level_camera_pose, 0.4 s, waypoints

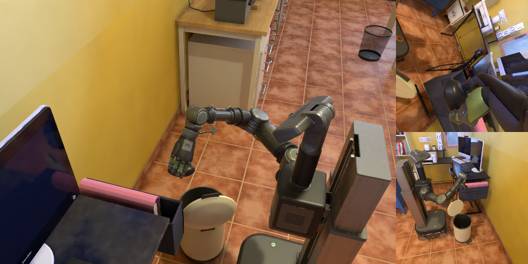R -64 955 888, -36 93 7, -9 4 -100, 53, tips 17 15 114, 25 86 113, 6 84 115, -11 79 111, -28 78 98. Camera 1730, 0 66 75, 100 0 0
R484739472464593507491504400053t500500500i500500500m500500500r500500500l500500500

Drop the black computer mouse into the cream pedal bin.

R497768494468594509497509400039t503523496i499488501m500492499l500502500
